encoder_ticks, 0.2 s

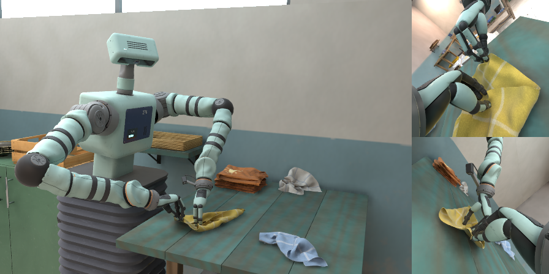R joints 13 73 -46 128 13 -9 44, 369 -169 849, 32 39 -87, 54 67 50, 0, tips 11 34 106, 18 38 104, 3 39 106. L joints 101 19 -117 94 39 -19 79, 411 -106 814, 1 -4 -100, -33 94 -4, 12, tips 12 -25 105, 18 -49 105, 3 -50 105. Torso joints 248. Base. Camera 919 -1264 1324, -38 91 -16, 92 39 3
2202,2877,1528,3504,2193,1950,2547,0,11,34,106,18,38,104,3,39,106,3194,2265,721,3118,2493,1829,2943,12,12,-25,105,18,-49,105,3,-50,105,248,0,0,2048

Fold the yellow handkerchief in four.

2202,2877,1528,3503,2193,1951,2547,0,19,76,79,13,14,88,5,25,97,3194,2259,720,3110,2495,1832,2942,4,12,-30,105,18,-44,105,3,-46,105,248,0,0,2048
